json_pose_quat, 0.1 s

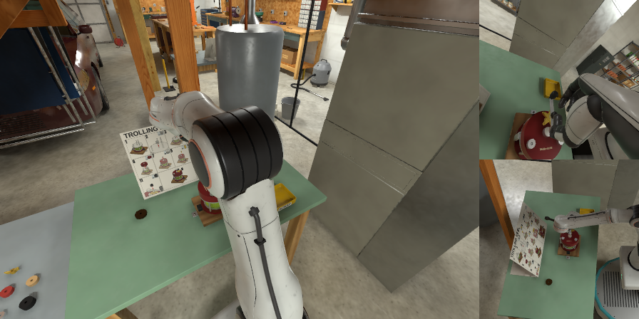R 530 -156 195, -3 -4 -100, -50 -86 5, 7, tips 24 46 155, 25 87 156, 9 62 104, -14 57 93, -31 57 81. Base. Camera 13 109 722, 64 -43 -63, -56 -83 0
{"arm": {"position": [0.530, -0.156, 0.195], "rotation": [0.022, 0.965, -0.260, -0.012], "gripper": 0.007, "thumb": [0.024, 0.046, 0.155], "index": [0.025, 0.087, 0.156], "middle": [0.009, 0.062, 0.104], "ring": [-0.014, 0.057, 0.093], "little": [-0.031, 0.057, 0.081]}, "base": [0.000, 0.000, 0.000]}

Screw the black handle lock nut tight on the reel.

{"arm": {"position": [0.531, -0.157, 0.197], "rotation": [0.025, 0.999, -0.045, -0.003], "thumb": [0.024, 0.047, 0.155], "index": [0.025, 0.086, 0.156], "middle": [0.009, 0.062, 0.106], "ring": [-0.014, 0.057, 0.094], "little": [-0.031, 0.057, 0.082]}}
